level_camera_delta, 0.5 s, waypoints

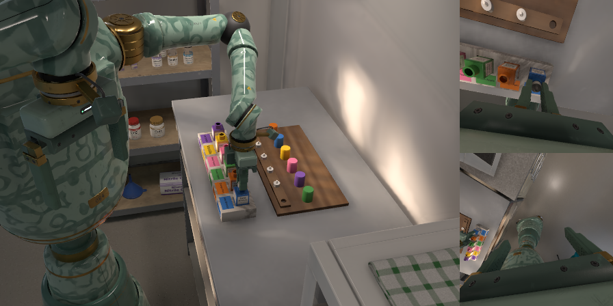R -188 379 476, 0 100 0, -54 0 -84, 110. L 32 780 941, -1 100 -1, 21 0 -98, 18. Base. Camera 879, 0 59 81, 100 0 0

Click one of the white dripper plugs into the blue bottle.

R500500500 L500500501500500500513 B500500500
